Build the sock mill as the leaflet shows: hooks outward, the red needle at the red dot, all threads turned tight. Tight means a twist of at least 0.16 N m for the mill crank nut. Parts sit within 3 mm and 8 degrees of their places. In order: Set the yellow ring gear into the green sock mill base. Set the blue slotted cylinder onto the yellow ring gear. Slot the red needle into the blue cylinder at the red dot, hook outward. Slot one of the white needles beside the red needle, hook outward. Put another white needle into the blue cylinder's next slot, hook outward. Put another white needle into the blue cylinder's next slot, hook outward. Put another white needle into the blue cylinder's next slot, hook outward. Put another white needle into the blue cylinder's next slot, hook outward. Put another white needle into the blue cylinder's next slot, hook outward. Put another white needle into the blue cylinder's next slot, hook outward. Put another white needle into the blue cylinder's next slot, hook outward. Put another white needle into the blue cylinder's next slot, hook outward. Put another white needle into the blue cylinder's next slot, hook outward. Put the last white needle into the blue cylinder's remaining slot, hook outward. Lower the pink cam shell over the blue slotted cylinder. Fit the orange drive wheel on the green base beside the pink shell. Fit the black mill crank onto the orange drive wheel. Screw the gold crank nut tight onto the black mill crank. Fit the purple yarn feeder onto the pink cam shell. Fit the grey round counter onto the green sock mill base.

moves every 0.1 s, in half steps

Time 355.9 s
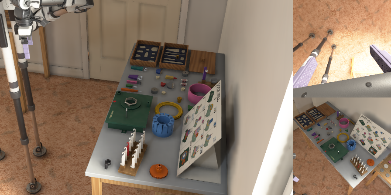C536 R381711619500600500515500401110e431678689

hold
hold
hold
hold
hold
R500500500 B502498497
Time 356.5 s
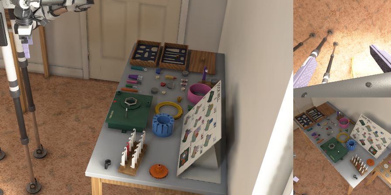C536 R381711619500600500515500401110e431677689

B509491489
B518482477
B526474467
B532468459
B535463453
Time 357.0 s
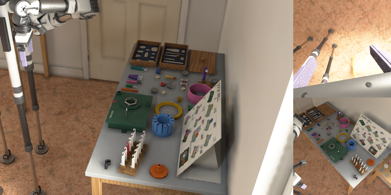C536 R384711600500600500504500400110e440677668

B537461451
B537461451
B535464455
B530469461
B523476469
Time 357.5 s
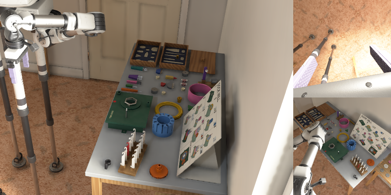C536 R385711570500600500487500401110e452677627

B515484479
B507493490
hold
hold
hold
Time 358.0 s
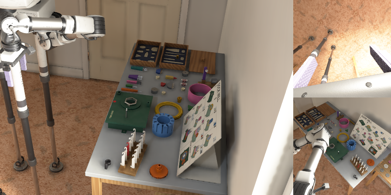C536 R384711566500600500485500401110e453677617

hold
hold
hold
R516502511500498500500
R537510524500496500492
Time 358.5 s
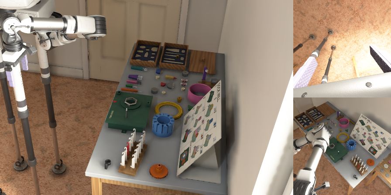C536 R385711566500600500485500401110e454677618

R561526539500494500500
R579540552500492500486
R590550558500492500500
R593552561500492500484
R594554562501492498500
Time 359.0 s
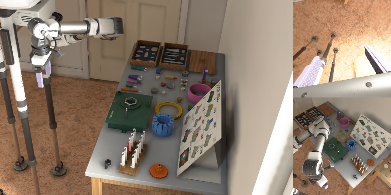C536 R408724582500600499493499400090e471687638

R594554562501490498494e550542611
R594554562500490500500e537528626
R596554564500490500494e522516634
R596554564503492500500e514526628
R594554562501492498494e506538619
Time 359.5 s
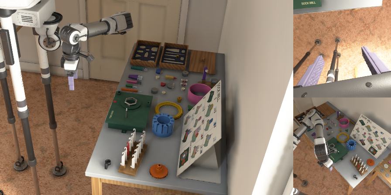C536 R434738599500600500501500400073e479696671

R594556562500490500500e491522624
R594554562500490500494e482520616
R594552562501490498500
R595554561501490498494
R597556562500492500500
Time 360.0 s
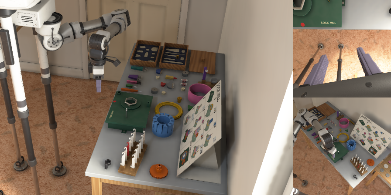C536 R459754616500600500510500401060e476706701

R594554562500492500494
R594554562501490498500
R595554561500490497495
R595554561500490497500
R594554562501490498494
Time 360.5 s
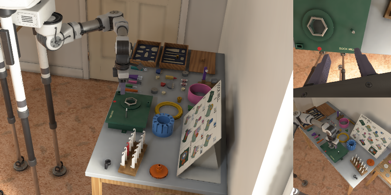C536 R485768633500600500519500402044e467717720

R594554562500492500500
R597554562500492500494
R597554562501490498500
R595554561501490498494
R595554561500490497500
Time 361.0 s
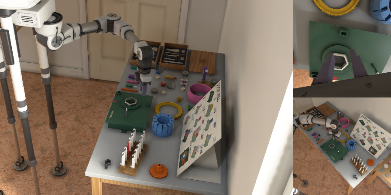C536 R508782649499600500526500404031e463724726

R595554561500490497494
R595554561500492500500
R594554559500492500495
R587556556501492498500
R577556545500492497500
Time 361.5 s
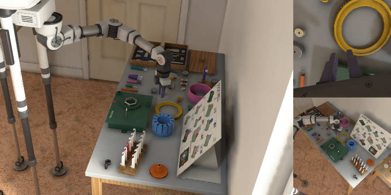C536 R535799667499600500535500406020e464730723

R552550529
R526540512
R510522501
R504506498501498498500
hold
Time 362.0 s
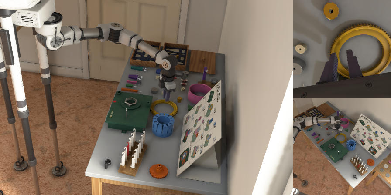C536 R540806670500600500536500407020e466734720

hold
R492496509500514500500
R483496520500528500500e485504521
R481498526500534500500
R482502521499534502500
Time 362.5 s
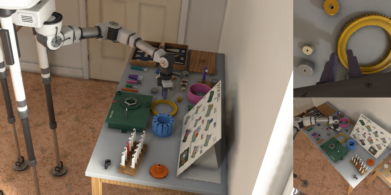C536 R537805674500600500521500402020e463734723

R488504514499522502500
hold
hold
hold
R500504500
R500512500
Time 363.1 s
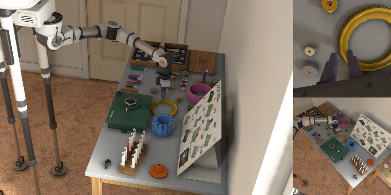C536 R536807675500600500511500401020e462735725

R500520500
R500524500
R500522500
R500516500
R500508500501500498500
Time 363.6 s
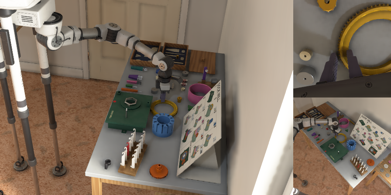C536 R536812675500600500511500401020e462737724

hold
hold
R500500503500500500480
hold
R500500500
hold
